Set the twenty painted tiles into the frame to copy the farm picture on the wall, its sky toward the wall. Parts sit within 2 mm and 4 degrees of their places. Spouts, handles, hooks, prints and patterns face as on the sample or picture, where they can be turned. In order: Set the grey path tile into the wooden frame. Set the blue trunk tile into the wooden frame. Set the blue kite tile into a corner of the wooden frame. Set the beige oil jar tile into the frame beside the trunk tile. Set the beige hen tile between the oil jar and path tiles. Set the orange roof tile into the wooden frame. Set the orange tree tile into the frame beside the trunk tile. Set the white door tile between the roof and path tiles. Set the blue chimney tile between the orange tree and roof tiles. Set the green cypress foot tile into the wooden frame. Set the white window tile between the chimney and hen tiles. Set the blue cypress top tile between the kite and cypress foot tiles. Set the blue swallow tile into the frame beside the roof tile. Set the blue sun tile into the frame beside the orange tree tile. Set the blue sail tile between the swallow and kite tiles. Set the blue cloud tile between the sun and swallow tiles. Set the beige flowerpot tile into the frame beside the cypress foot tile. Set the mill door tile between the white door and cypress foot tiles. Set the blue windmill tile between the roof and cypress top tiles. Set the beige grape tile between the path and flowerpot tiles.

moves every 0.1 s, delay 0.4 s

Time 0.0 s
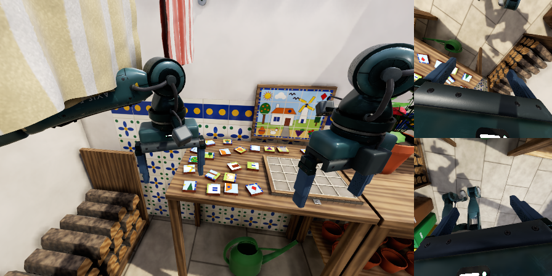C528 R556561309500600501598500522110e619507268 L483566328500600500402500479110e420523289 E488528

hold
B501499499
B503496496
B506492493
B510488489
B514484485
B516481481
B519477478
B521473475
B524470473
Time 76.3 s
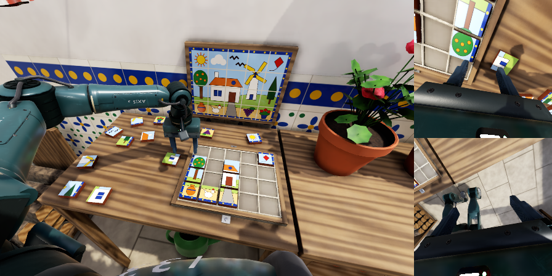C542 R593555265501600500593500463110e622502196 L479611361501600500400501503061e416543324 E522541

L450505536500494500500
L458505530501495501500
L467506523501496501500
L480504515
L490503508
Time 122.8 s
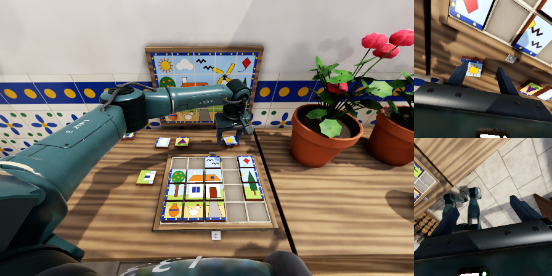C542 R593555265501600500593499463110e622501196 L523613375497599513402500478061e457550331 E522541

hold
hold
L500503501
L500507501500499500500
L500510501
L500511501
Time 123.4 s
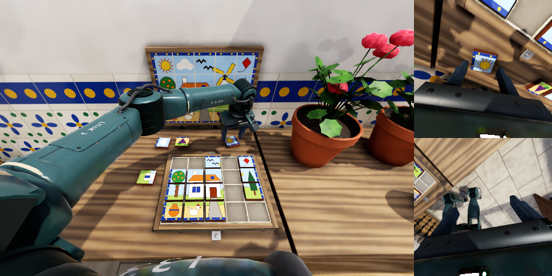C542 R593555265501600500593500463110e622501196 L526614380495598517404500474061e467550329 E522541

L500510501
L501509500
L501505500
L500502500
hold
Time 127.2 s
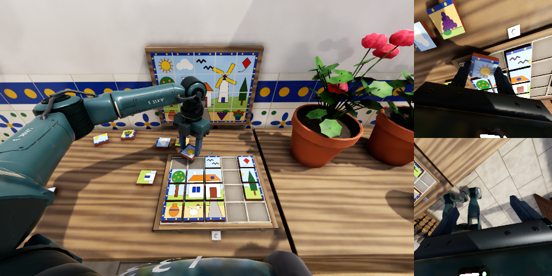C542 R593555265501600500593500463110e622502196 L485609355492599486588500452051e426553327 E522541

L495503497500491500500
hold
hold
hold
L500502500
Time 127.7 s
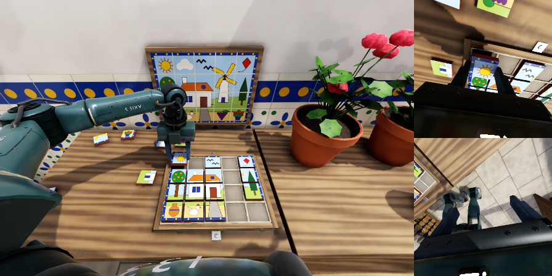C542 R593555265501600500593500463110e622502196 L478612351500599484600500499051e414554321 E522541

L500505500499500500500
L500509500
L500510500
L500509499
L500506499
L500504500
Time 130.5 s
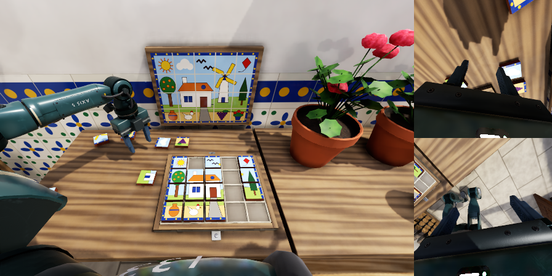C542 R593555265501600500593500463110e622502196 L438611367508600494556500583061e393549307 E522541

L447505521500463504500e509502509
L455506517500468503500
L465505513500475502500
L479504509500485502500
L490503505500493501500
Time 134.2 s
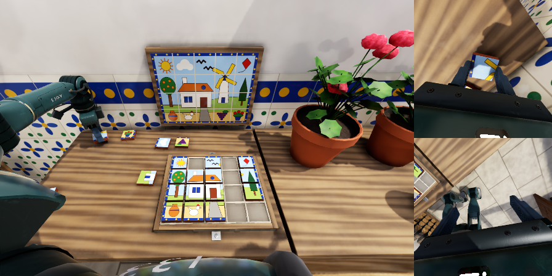C542 R593555265501600500593500463110e622502196 L395616385500600500455500589051e397550310 E522541

L550496487500541499500
L550499487500541499500
L551500487500540499500
L551500486499541500500
L551500486499541500500
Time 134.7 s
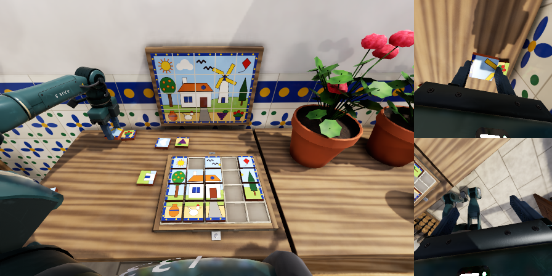C542 R593555265501600500593500463110e622502196 L415608379499600500513500599051e394548307 E522541

L551500487500541500500e513501512
L550500487500541500500
L550499487500541500500
L550499487500541500500
L551500487499541499500
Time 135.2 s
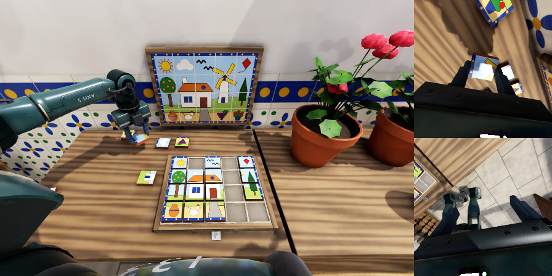C542 R593555265501600500593499463110e622502196 L442608372500600500576500565051e397549310 E522541

L551500487499541499500
L551500487500540500500
L551500487500541500500
L551500487500541500500
L550500487500541499500
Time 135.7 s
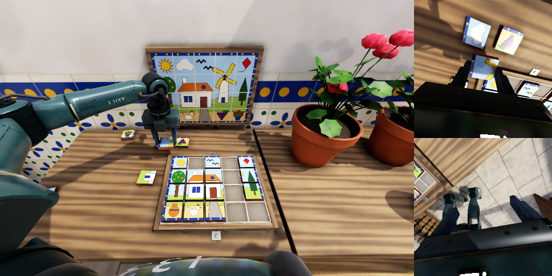C542 R593555265501600500593500463110e622501196 L468608365500600500600500496051e407551318 E522541

L550502486500541499500
L550504487500541500500
L550506487500540500500
L548506488500539500500
L540506489500533499500
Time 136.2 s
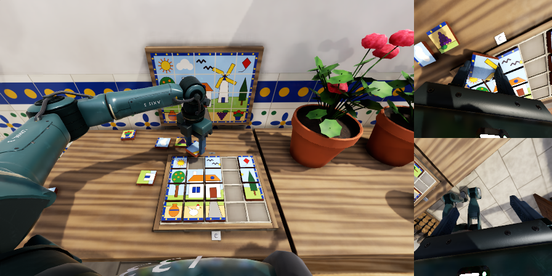C542 R593555265501600500593499463110e622501196 L494608358500600500571500430051e424553326 E522541

L531506491500526499500
L519505495500516499500
L510503498500508500500
L503502499500503500500
hold
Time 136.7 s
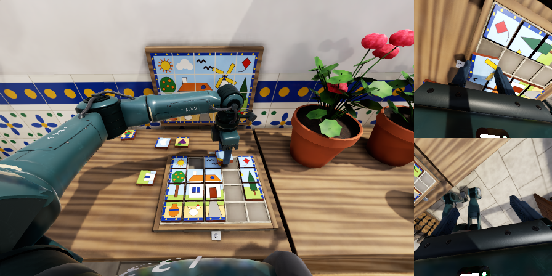C542 R593555265501600500593500463110e622501196 L517611351500600500513500401051e444555330 E522541

hold
hold
L500502501
L499505501501500500500
L499508501
L499510501
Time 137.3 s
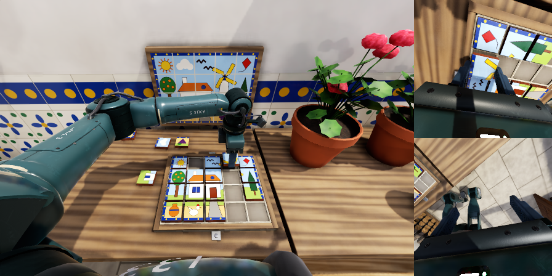C542 R593555265501600500593500463110e622502196 L521613350500600500501500400051e449555330 E522541

L499509501500500501500
L500507500
hold
L500502500500501500510
hold
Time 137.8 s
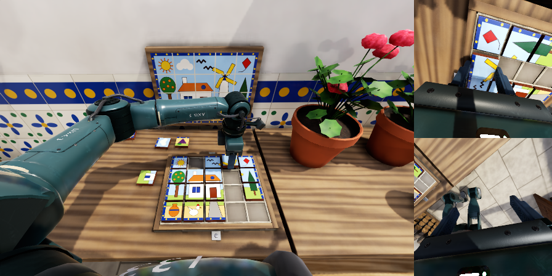C542 R593555265501600500593500463110e622502196 L521616351500600500501500400051e448557330 E522541

L500501500500500500500
hold
L500500500
L500498500
L500496500
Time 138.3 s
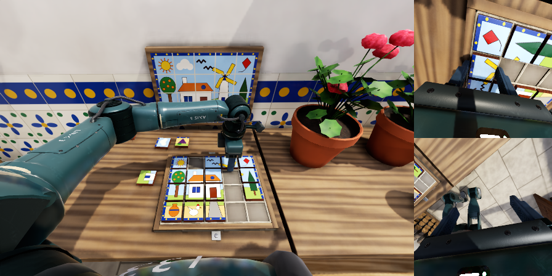C542 R593555265501600500593500463110e622502196 L521618351499600500500500400061e449557329 E522541

L498494501
L493492503
L483491507
L471490512500501500500
L458492518500502500500
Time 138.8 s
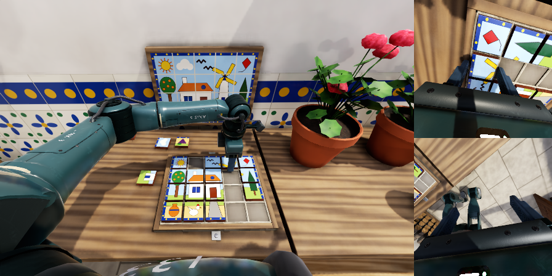C542 R593555265501600500593500463110e622502196 L521617351500600500500500400061e449557330 E522541

L448493523500502500500
L443496525500502500500
L442498525500502500500
L441501525499502500500
L441503525499502500500
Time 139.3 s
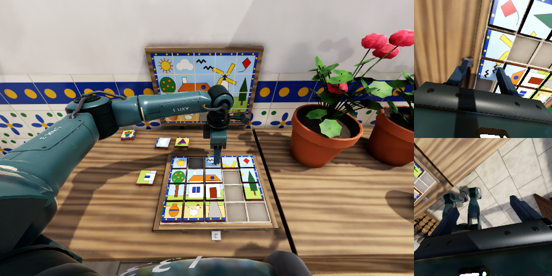C542 R593555265501600500593500463110e622502196 L507612357500600501499501400061e439555329 E522541

L442504525500503500500e472494489
L444505524e476492490
L453505520500502501500e483495492
L463505516
L478504510
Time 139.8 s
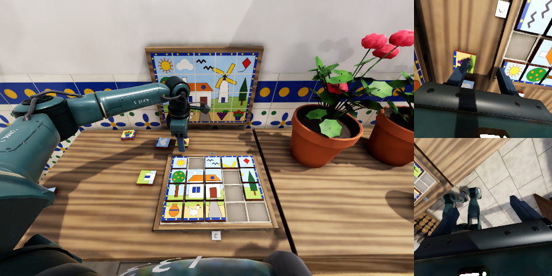C542 R593555265501600500593500463110e622502196 L477612370500600500495500400061e419552324 E522541

L488502505
hold
hold
hold
L501503501501501500500
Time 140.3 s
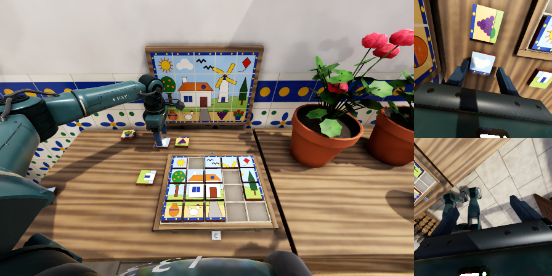C542 R593555265501600500593500463110e622501196 L457614379500600500492500400061e411550320 E522541

L501506501
L500509501
L500510501
L500509501
L500508500
hold
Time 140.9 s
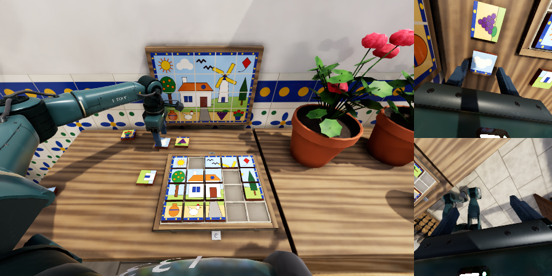C542 R593555265501600500593500463110e622501196 L457616379500600501491501400061e411550320 E522541

hold
hold
L500500500500500499483
hold
L500501500
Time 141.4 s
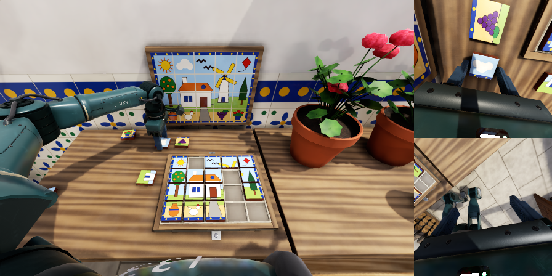C542 R593555265501600500593500463110e622501196 L457620379500600501492501400061e411552320 E522541

hold
hold
L500501500500500500492
hold
hold
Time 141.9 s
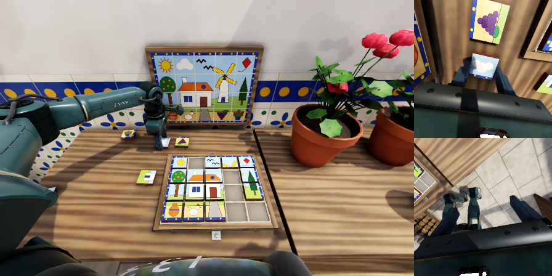C542 R593555265501600500593500463110e622501196 L457620379500600501492501400051e411552320 E522541

L500498500
L501494500
L502488500500502500500
L503484497500505500500
L509482492500511500500
L515482487500519501500
L523483482500528501500
L528487477499534500500
L532492475499537500500
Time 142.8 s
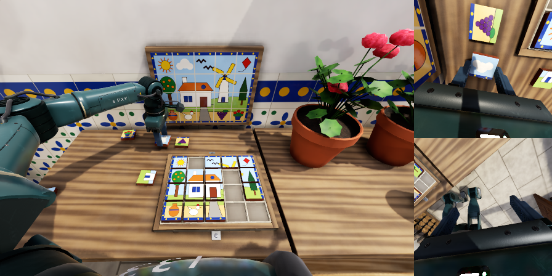C542 R593555265501600500593500463110e622501196 L458615378500600501487501401051e411551320 E522541

L532497474500539500500
L532501474500539500500
L532503474500539500500
L532505474499538501500
L530506475499537501500
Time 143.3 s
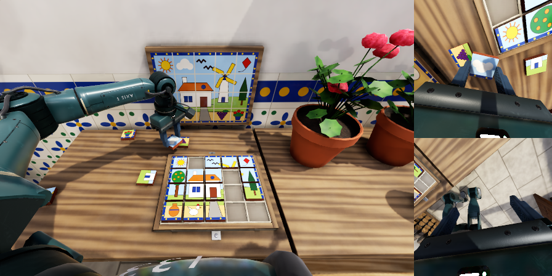C542 R593555265501600500593500463110e622501196 L471608368500600501436501423051e411548321 E522541

L526505479500531500500
L520504484500524499500
L512504490500515500500
L506503495500508500500
hold
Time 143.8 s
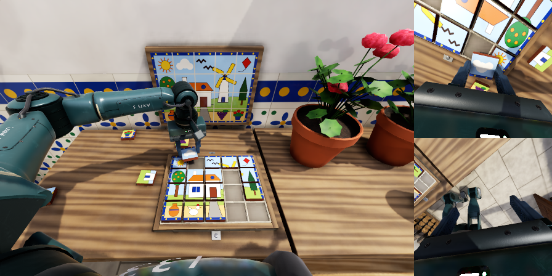C542 R593555265501600500593500463110e622501196 L487610354500600500402500481051e418550324 E522541

hold
hold
L500502501
L501504501
L501506501499500501500
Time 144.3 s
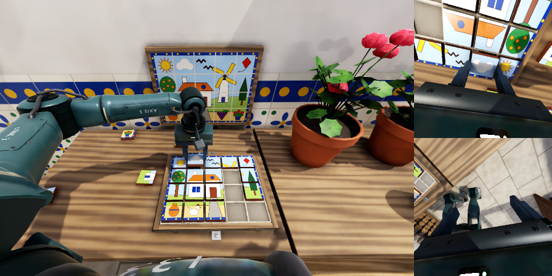C542 R593555265501600500593500463110e622501196 L492612350500600501400500500051e421551325 E522541

L501507500
L500507500
L500505500
L500503500
L500502500500500500510
hold
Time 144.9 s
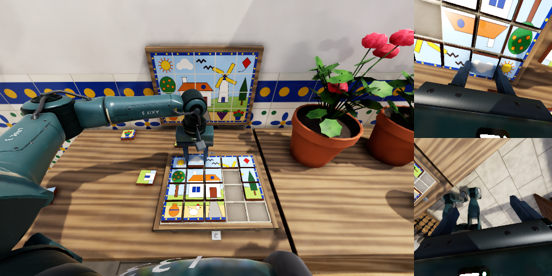C542 R593555265501600500593500463110e622501196 L492614351500600500400500500051e422552325 E522541

hold
hold
L500500500
L500499500
L500498501
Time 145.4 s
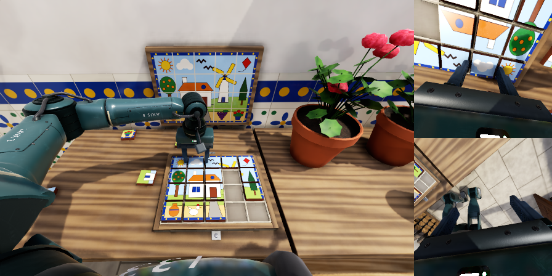C542 R593555265501600500593500463110e622501196 L492616351500600500400500500061e422553325 E522541

L498495502
L494494503
L483493508501499500500
L472493515502498500500
L459493522503498500500e472489488
L450494527503497500500
L445496530504497500500
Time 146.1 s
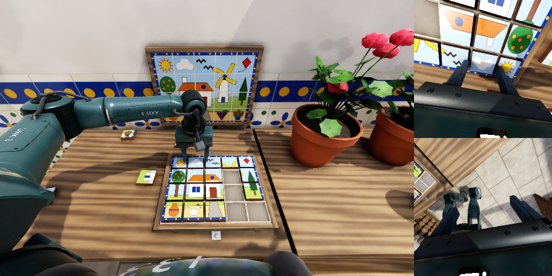C542 R593555265501600500593500463110e622501196 L491614352500600500400500500061e421552325 E522541

L443499531504497500500
L443500531504497500500
L443500531504497501500
L443501530504497501500
L443503530504497501500
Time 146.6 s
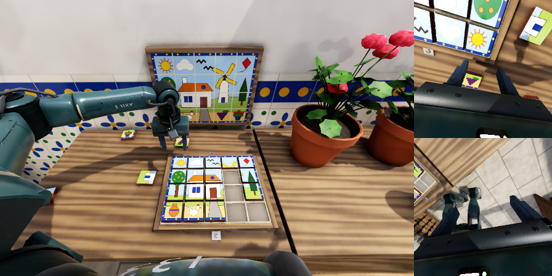C542 R593555265501600500593500463110e622502196 L470611363500600505400500496061e408548319 E522541

L444504530504497501500
L446505529504497501500
L454505525503498500500
L464505519502498500500
L479504512
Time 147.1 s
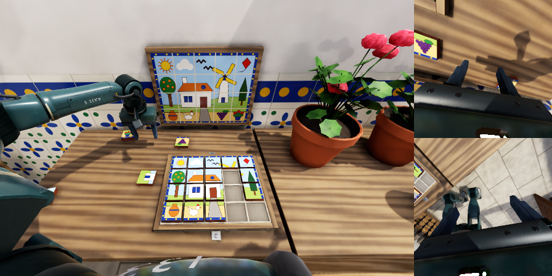C542 R593555265501600500593500463110e622502196 L440612379499599512400500490061e398547312 E522541

L489502506501499501500
L497501502
hold
hold
hold
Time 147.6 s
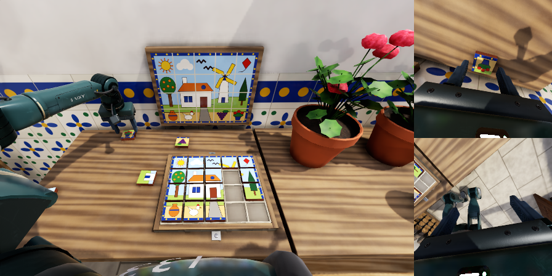C542 R593555265501600500593500463110e622502196 L419614391498599516401500486061e398548311 E522541

L501503501501501500500
L501506502501502500500
L501510502500503500500
L501512502
L501511501
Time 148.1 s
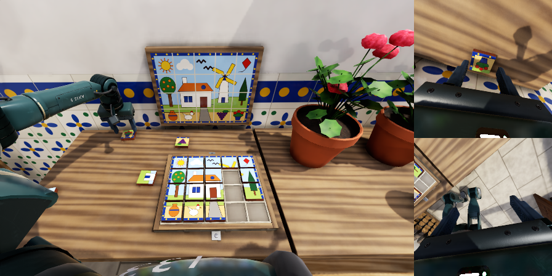C542 R593555265501600500593500463110e622502196 L418615391497599516401500486061e398548311 E522541

L500509501501500500483
L500505500
L500503500
L500501500
hold
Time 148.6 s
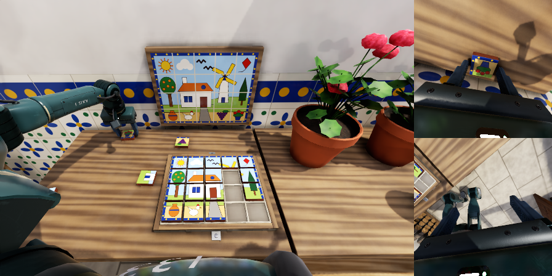C542 R593555265501600500593500463110e622502196 L419620392498599517401500489061e399550312 E522541

L500501500499500500492
hold
hold
L500501500500500500500
hold
hold
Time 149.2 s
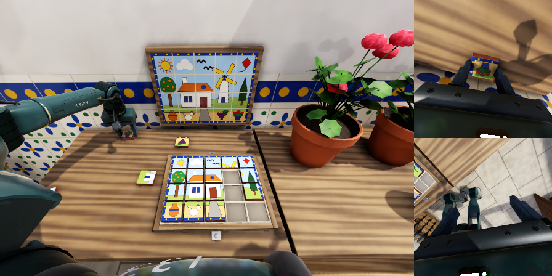C542 R593555265501600500593500463110e622502196 L419620392498598518401500489051e399550312 E522541

L500498500
L500494500
L502487499
L506482496
L516479488
L527479480500501500500e490490492
L540481472e492490494
L549485465500502500500e494493495
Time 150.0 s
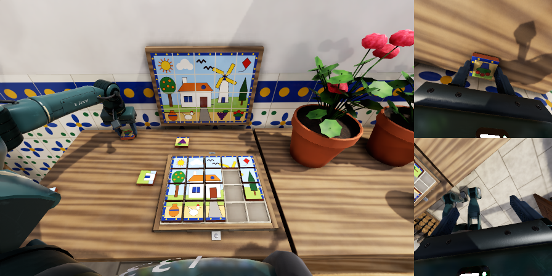C542 R593555265501600500593500463110e622502196 L419618392498598517401500489051e399549312 E522541

L554492461e498498498
L555496460e502500502
L556499460499501499500e507501507
L556500461499502499500
L556501460
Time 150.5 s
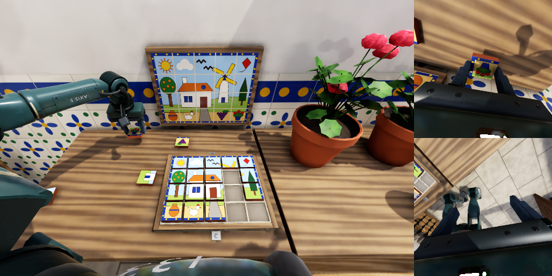C542 R593555265501600500593500463110e622501196 L435608380498598518400500491051e394545308 E522541

L555501460500502500500
L555500460500502500500
L556500460
L556500460500501499500
L556500460500502499500
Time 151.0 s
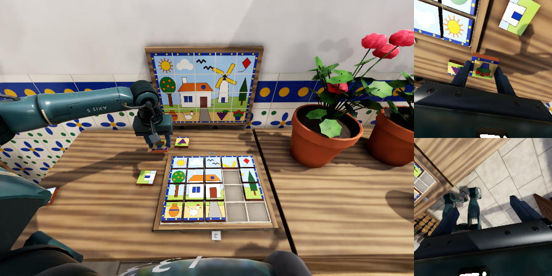C542 R593555265501600500593500463110e622502196 L463607360499598517400500493051e399546313 E522541

L555500460e550506521
L555501460499502500500
L555503460
L555505460500501500500
L555506461500501499500
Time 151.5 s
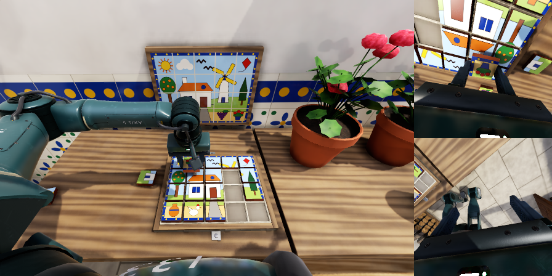C542 R593555265501600500593499463110e622501196 L492608339499598518400500496051e417551324 E522541

L552507463500502499500
L544507468
L534507474500501500500
L521505484
L511503493
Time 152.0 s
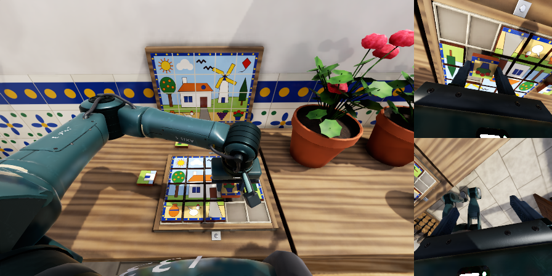C542 R593555265501600500593499463110e622501196 L520609318499598518400500498051e448555330 E522541

L504501498
hold
hold
hold
L500502501
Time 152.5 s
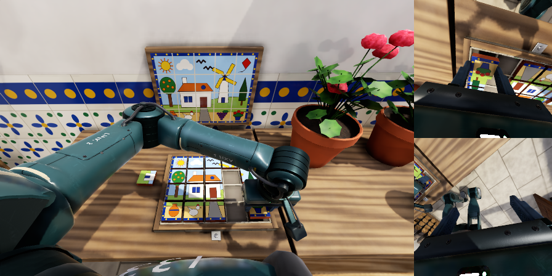C542 R593555265501600500593500463110e622502196 L536612306500598518400500500051e467558327 E522541

L500505502
L499508502
L499509501
L500508500
L501507500
hold
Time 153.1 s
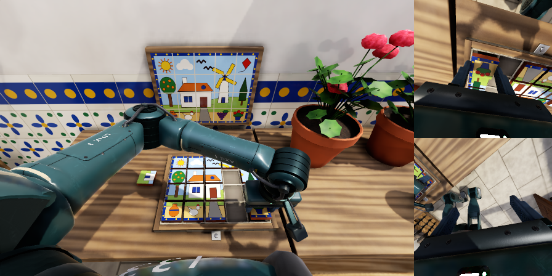C542 R593555265501600500593500463110e622502196 L536614307500598518400500500051e467559327 E522541

L500502500499500500510
hold
hold
hold
hold
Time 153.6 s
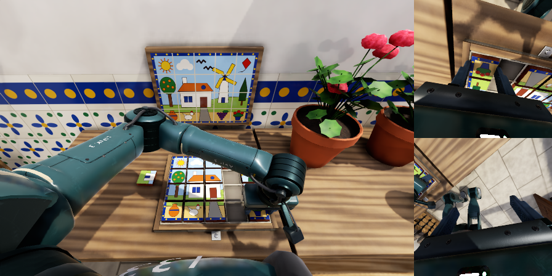C542 R593555265501600500593500463110e622502196 L536617307500598518400500500051e467561327 E522541

L500499500
L499497500
L497494501
L493492503
L481491507499500500500
L468491511498500500500
L453492517497501500500
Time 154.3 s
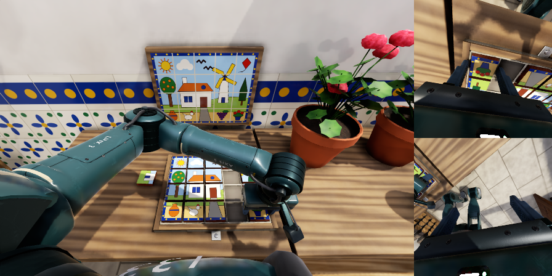C542 R593555265501600500593500463110e622502196 L536617307500599517400500500061e466561327 E522541

L443494520497501500500
L436496522496501500500
L435498523496501500500
L435500523496501501500
L434501523496501501500
